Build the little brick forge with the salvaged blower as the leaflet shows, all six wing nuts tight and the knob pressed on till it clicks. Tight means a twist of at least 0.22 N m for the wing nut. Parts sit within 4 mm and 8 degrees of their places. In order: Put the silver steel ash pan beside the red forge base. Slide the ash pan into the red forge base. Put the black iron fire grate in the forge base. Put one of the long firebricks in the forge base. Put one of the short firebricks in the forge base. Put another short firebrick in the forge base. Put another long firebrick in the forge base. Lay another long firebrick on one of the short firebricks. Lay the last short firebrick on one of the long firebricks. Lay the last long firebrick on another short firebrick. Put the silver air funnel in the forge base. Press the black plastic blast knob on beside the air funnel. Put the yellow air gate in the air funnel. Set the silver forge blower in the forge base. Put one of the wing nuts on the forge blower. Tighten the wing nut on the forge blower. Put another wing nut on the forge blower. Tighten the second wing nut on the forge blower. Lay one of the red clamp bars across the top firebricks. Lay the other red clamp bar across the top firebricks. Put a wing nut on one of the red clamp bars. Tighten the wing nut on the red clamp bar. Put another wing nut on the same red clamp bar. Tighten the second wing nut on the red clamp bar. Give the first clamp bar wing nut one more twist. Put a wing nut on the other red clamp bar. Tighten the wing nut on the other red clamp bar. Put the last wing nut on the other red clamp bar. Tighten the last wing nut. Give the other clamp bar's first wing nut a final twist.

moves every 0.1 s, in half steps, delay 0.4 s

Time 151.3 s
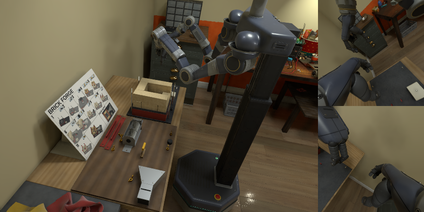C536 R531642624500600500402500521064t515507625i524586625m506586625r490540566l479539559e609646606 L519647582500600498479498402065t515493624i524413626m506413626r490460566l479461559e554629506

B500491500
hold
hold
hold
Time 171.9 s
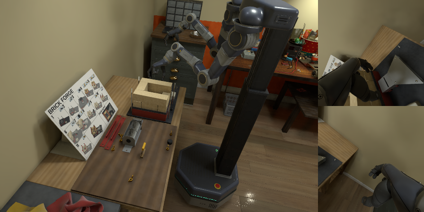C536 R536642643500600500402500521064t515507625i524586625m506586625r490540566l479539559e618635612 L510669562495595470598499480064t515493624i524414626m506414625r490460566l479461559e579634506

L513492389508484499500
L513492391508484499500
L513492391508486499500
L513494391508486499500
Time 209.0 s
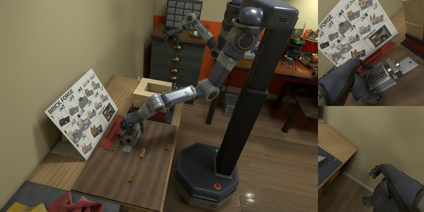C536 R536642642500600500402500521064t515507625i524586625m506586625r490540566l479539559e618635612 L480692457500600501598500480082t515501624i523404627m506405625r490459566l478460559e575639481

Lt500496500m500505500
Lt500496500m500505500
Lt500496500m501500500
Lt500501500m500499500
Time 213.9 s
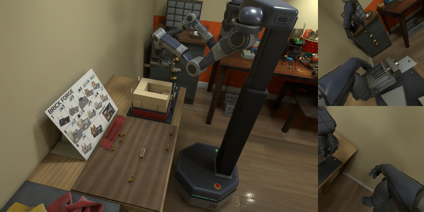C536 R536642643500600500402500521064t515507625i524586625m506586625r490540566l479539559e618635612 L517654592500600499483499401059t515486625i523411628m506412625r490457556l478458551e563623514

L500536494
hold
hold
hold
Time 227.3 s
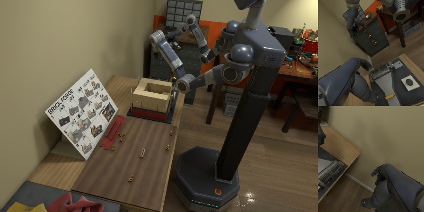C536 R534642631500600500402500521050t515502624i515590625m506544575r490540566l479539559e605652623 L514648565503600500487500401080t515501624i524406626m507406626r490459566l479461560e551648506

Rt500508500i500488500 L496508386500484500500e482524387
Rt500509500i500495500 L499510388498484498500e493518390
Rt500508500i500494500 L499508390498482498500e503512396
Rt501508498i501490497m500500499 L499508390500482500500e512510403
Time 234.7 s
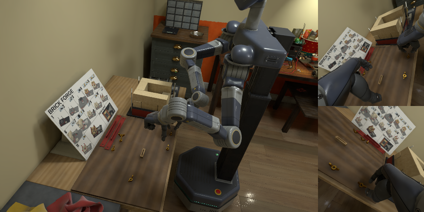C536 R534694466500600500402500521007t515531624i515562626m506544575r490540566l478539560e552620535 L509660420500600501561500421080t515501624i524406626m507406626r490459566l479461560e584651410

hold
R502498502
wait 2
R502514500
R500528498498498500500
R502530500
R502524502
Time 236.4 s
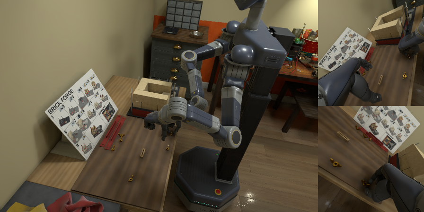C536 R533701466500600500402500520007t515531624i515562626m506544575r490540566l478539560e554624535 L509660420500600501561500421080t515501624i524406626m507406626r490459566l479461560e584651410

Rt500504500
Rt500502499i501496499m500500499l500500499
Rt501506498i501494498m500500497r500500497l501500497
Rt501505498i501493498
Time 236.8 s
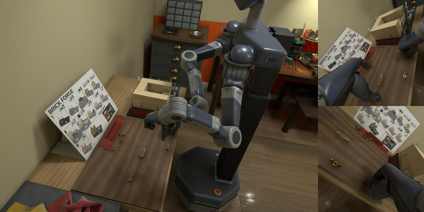C536 R533701466500600500402500520000t515537624i516554626m506544575r490540566l478539560e554624535 L509660420500600501561500421080t515501624i524406626m507406626r490459566l479461560e584651410

Rt501506498i501493498m500500497r500500497
R502494500m500500497r500500497l500500498
R502464500m500500497l500500498e494478498
R502432502m500500497r500500497l500500498e486460503
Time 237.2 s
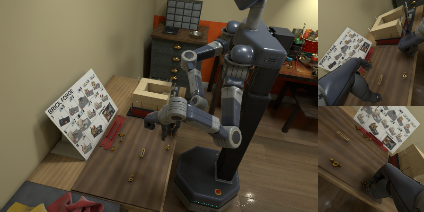C536 R533701466500600500402500520000t515538624i517552626m506544574r490540566l479539559e554624535 L509660420500600501561500421080t515501624i524406626m507406626r490459566l479461560e584651410

R502408504e483452511
R502396504m500500498r499501498l500501499e485452511 L504498502
R499392510500496500500e483446517
R495396520502492500500e482444527
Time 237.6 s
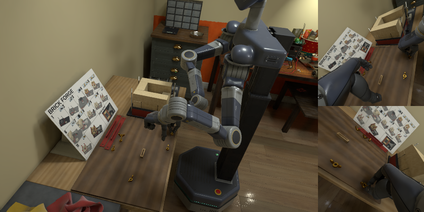C536 R533698466500600500402500520000t515537624i517551626m506544570r490540562l479539556e553622535 L509660420500600501561500421080t515501624i524406626m507406626r490459566l479461560e584651410

R489404539502488500500e477446550
R484414559500482500500
R477434578500474500500
R472456592500470500500e482470619
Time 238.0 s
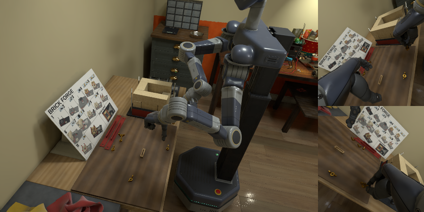C536 R533676467500600499402500519000t515537624i517551626m506544567r490541560l479540554e549611539 L509660420500600501561500421080t515501624i524406626m507406626r490459566l479461560e584651410

R469476600500468500500e493478631
R469488602500466500500e505492636
R469494602500466498500e519498637
R469498602500466498500e533502636
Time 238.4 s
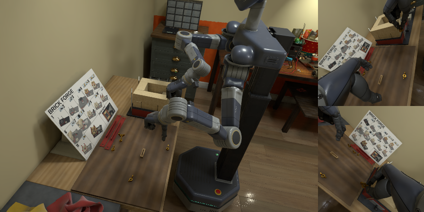C536 R529657479499600500400499505000t515537624i517551626m506544567r490541559l478540554e544600555 L509660420500600501561501421080t515501624i524406626m507406626r490459566l479461560e584652410

R469498604500464500500e547508629
R469498604500464500500e558508622
R467498604500466500500e565508608
R467496604500466500500e568510592
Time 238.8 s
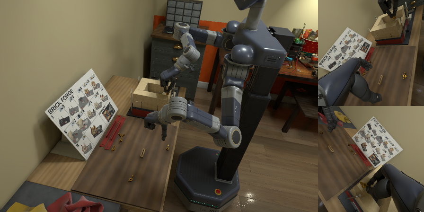C536 R522654501500600500402500480000t515537624i517551626m506544567r490541559l478540554e545597586 L509660420500600501561500421080t515501624i524406626m507406626r490459566l479461560e584651410

R467498604500466500500e569518580
R467498602500464500500t502506498i500495498r500501499l500500499e565522566 Le500500500
R467498604500464500500e558526552
R467498604500466502500
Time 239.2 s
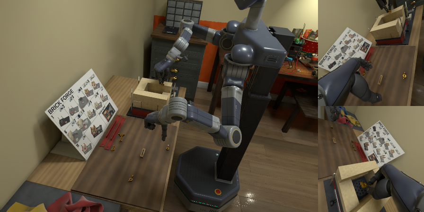C536 R514654523500600500411500454000t515537624i517551626m506544567r490541559l478540554e557599613 L509660420500600501561500421080t515501624i524406626m507406626r490459566l479461560e584651410

R469498602500464502500
R469498602502464500500
R469500602502464500500e504524500
R469500602500464500500e496514494
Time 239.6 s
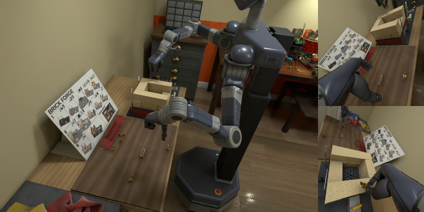C536 R506654546501600500426500433000t515536624i517550625m506544567r490542559l478540554e571603628 L510660420500600501561500421080t515501624i524406626m507406626r490459566l479461560e584652410

R469508602500464500500e485510487
R468520598502466500500e472508478
R472540588502468502500e462514470
R475562578502472502500e460518465
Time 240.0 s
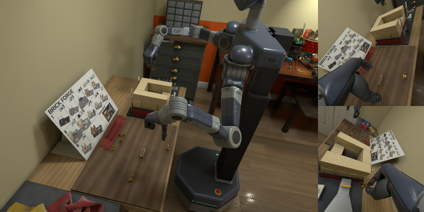C536 R498653569500600500446500416000t515536624i517549625m506544567r490542559l478540553e576611631 L509660420500600500561500421080t515501624i524406626m507406626r490459566l479461560e584651410

R484582555502482500500e466526464
R490596535502490500500e474534466
R497604518502494502500e478542469
R500602506e486542471
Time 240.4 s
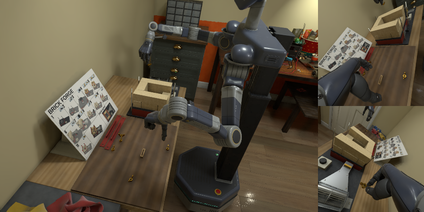C536 R491658590500600499469499405000t515536624i517549625m506544567r490542559l478540553e571613627 L509660420500600500561500421080t515501624i524406626m507406626r490459566l479461560e584651410

R502588500e486536471
R502570502e486526473
R504538502
R504510500500500500500
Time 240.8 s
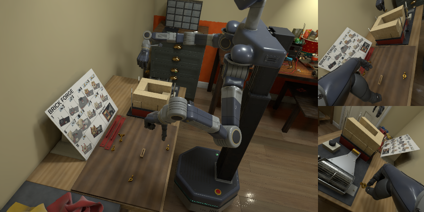C536 R488679599500600499479500402000t515536624i517549625m506544567r490542559l478540553e566621620 L509660420500600500561500421080t515501624i524406626m507406626r490459566l479461560e584651410

hold
R502498500
hold
hold
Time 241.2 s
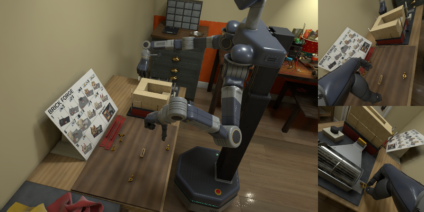C536 R488694599500600500479500402000t515536624i517549625m506544567r490542559l478540553e564627615 L509660420500600500561500421080t515501624i524406626m507406626r490459566l479461560e584651410

R500500500500500494500
R500500500497500490500
R502502496497500492500
R502504498
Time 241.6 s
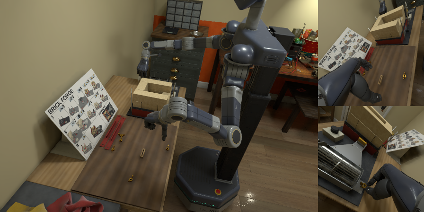C536 R488694599500600500479500402000t515536624i517549625m506544567r490542559l478540553e563627615 L510660420500600501561500421080t515501624i524406626m507406626r490459566l479461560e584651410

R502506500
R504506502
R506506502
R504506500
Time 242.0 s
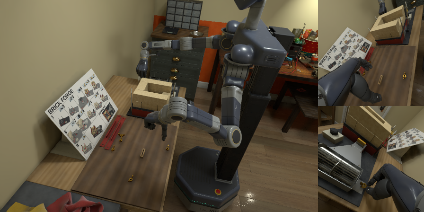C536 R488695599505600498479500402000t515536624i517549625m506544567r490542559l478540553e559626609 L509660420500600500561500421080t515501624i524406626m507406626r490459566l479461560e584651410

R504506500
R504506500
R504506500
R504506500
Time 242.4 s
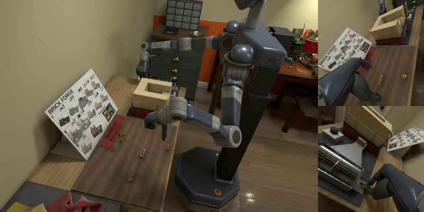C536 R488697599506600499479500402000t515536624i517549625m506544567r490542559l478540553e558626608 L510660420500600500561500421080t515501624i524406626m507406626r490459566l479461560e584651410

hold
hold
Rt500506499i500498500
Rt500502500i500499500
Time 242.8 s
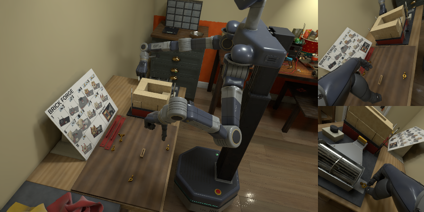C536 R488698599506600499479500402000t516536624i517549625m506544567r490542559l478540553e557626606 L509660420500600501561500421080t515501624i524406626m507406626r490459566l479461560e584651410

Rt500499500i500501500
Rt500497499i500501500
Rt500496500i499503501
Rt500496500i499505501
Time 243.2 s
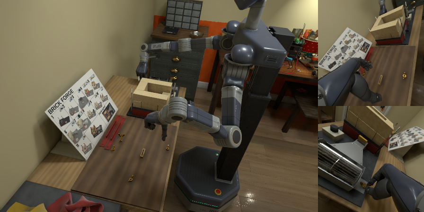C536 R488699599506600499479500402000t516536624i517550625m506544567r490542559l478540553e556626605 L510660420500600501561500421080t515501624i524406626m507406626r490459566l479461560e584651410

Rt500489500i497522501m500500503r500499503l501499502
Rt500482500i498525500m500500505r500498503l501498503
Rt500483500i499523499m500500506r500498504l501498503
Rt499491500i500511499m500500502r500499503l500500502
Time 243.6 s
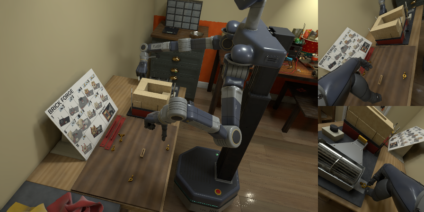C536 R488699599506600499479500402000t516532624i517551625m506544567r490542559l478540553e556626605 L509660420500600501561500421080t515501624i524406626m507406626r490459566l479461560e584651410

Rt499500500m500500502l500500502
Rm500500502r500500502
Rt500502500r500500502l501500502
hold
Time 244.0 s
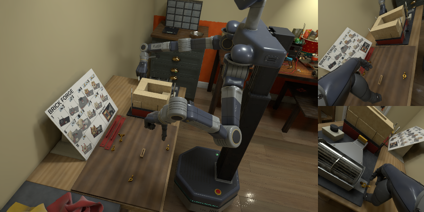C536 R488699599506600499479500402029t516515625i515576626m506544572r490540562l479538556e556626605 L509660420500600500561500421080t515501624i524406626m507406626r490459566l479461560e584651410

hold
Rr500501501l500501501
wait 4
R506498498
hold
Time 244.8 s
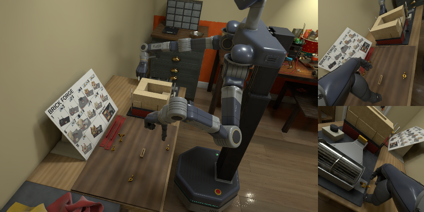C536 R488699599506600499479500402029t515517625i515577626m506544574r490540566l479539560e556626605 L509660420500600501561500421080t515501624i524406626m507406626r490459566l479461560e584651410

hold
hold
R510498495
R515498489
R519498487
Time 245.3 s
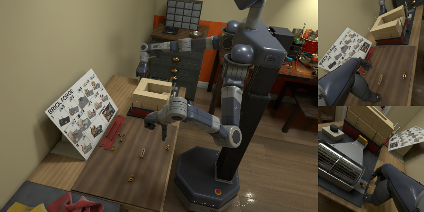C536 R488699598506600499479500402029t515517625i515577626m506544574r490541566l479539560e557627606 L509660420500600501561500421080t515501624i524406626m507406626r490459566l479461560e584651410

R521498487
R521498489
R517498491
R513498491
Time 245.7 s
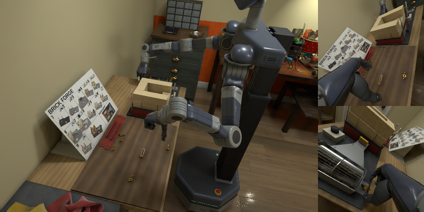C536 R490699597506600499479500402029t515517625i515577626m506544574r490541566l479539560e560628610 L509660420500600501561500421080t515501624i524406626m507406626r490459566l479461560e584651410

R509500489
R507500491
R505498492
R503498490
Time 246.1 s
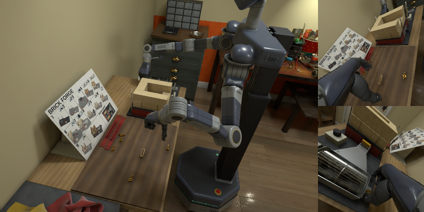C536 R493699594506600499479500402029t515517625i515577626m506544574r490541566l479539560e566630615 L510660420500600501561500421080t515501624i524406626m507406626r490459566l479461560e584651410

R503498488
R501498486t501504500
R499498486
R495498484t501506500
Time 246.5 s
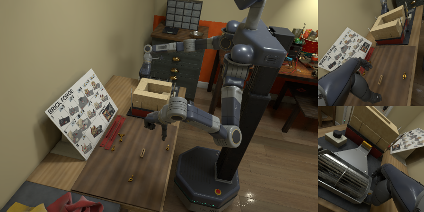C536 R494699593506600499479500402031t514514625i515577626m506544574r490541566l479539560e567631617 L509660420500600500561500421080t515501624i524406626m507406626r490459566l479461560e584651410

R493498486t501507499
R489498489t501508499
R487498491
R487498493t499507499
